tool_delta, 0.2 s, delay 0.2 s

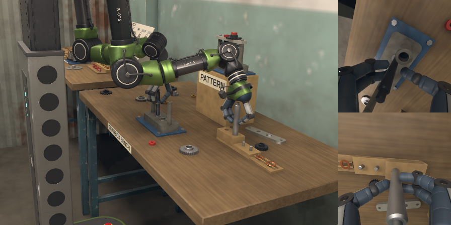R 246 448 1214, 0 100 0, -60 0 80, 14, tips 0 -16 130, 12 15 131, -12 15 131. L -28 447 1408, -12 98 -14, 65 19 74, 19, tips 0 19 129, 12 -17 130, -12 -18 130. Base. Camera 529, 1 32 95, 100 -3 0

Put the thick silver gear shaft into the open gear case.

R500500501500500500486t500507496i500495498m500495498 L500489442500500500504t500501500i500498500m500498500 B500500500
